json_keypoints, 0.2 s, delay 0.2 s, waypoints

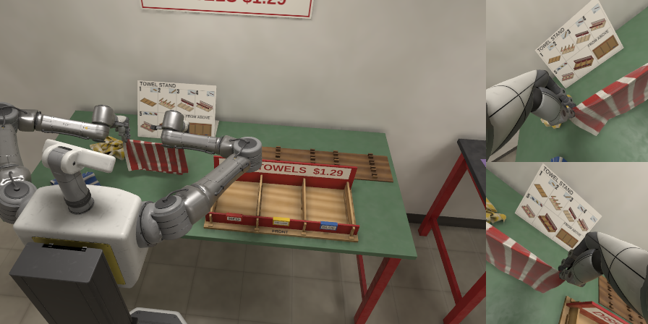R 687 -106 235, 0 -1 -100, 100 0 0, 0, tips 17 41 134, 26 52 135, 6 52 134, -11 47 60. L 686 145 234, 0 0 -100, -100 -1 0, 0, tips 17 -40 134, 26 -53 135, 6 -51 135, -11 -47 60. Base. Camera -565 -500 1363, 71 6 -70, 10 -99 1
{"right": {"points": [686.0, -105.0, 354.8, 676.5, -106.0, 234.8, 696.5, -105.9, 234.9], "thumb": [16.9, 41.0, 134.4], "index": [25.6, 52.0, 135.0], "middle": [6.5, 52.0, 134.4], "ring": [-11.2, 47.1, 60.0]}, "left": {"points": [686.3, 145.3, 353.9, 675.9, 145.2, 233.9, 695.9, 145.4, 233.8], "thumb": [16.8, -40.0, 134.3], "index": [26.1, -53.1, 135.4], "middle": [5.9, -51.3, 135.4], "ring": [-10.7, -47.1, 60.0]}, "base": [0.0, 0.0, 0.000]}

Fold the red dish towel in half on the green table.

{"right": {"points": [685.3, -104.8, 354.2, 675.8, -105.9, 234.2, 695.8, -105.8, 234.3], "thumb": [20.6, 73.0, 118.6], "index": [20.3, 36.0, 127.5], "middle": [4.7, 38.8, 126.8], "ring": [-11.2, 47.2, 60.0]}, "left": {"points": [686.0, 145.4, 353.2, 675.6, 145.2, 233.2, 695.6, 145.4, 233.1], "thumb": [20.8, -73.0, 118.3], "index": [20.2, -36.2, 127.6], "middle": [5.0, -35.8, 125.8], "ring": [-10.7, -47.2, 60.0]}, "base": [-0.1, 0.3, 0.000]}
